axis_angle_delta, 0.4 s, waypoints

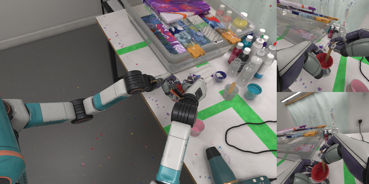R 759 108 929, 16 80 -58, 97 -4 22, 1, tips 15 41 122, 21 62 123, 3 52 123, -12 52 120, -27 54 107. L 729 115 869, 52 -52 -67, -71 -71 0, 50, tips 15 -15 122, 21 -81 123, 4 -78 123, -12 -74 120, -28 -76 108. Camera 350 -302 1591, 25 54 -80, 90 -43 -1

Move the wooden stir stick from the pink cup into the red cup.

right position: -0.1 0.1 0.0; gripper: 2.8; thumb: -0.1 -1.4 0.0; index: 0.0 1.5 0.0; middle: 0.1 1.4 0.0; ring: 0.0 2.0 0.1; little: 0.0 1.3 0.1
left position: 0.0 0.0 0.0; gripper: 3.5; thumb: 0.1 -1.3 -0.2; index: 0.0 0.5 0.0; middle: 0.0 0.6 -0.1; ring: 0.0 0.3 -0.1; little: 0.0 0.0 0.0
